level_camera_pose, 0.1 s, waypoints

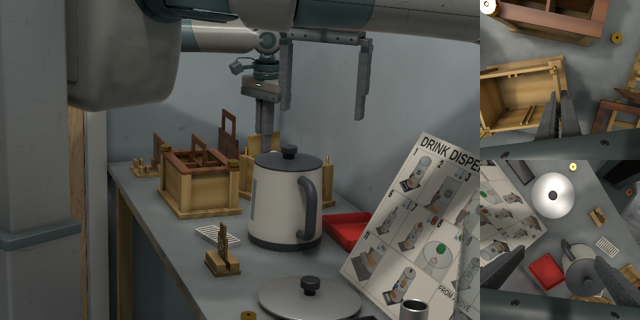R 154 288 1379, 0 100 0, -90 0 44, 128. L 72 483 1840, 0 100 -1, -63 1 78, 5. Base. Camera 597, 1 27 96, 100 -3 0
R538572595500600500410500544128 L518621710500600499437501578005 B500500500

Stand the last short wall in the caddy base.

L518631710500600500437500577000 B500501500
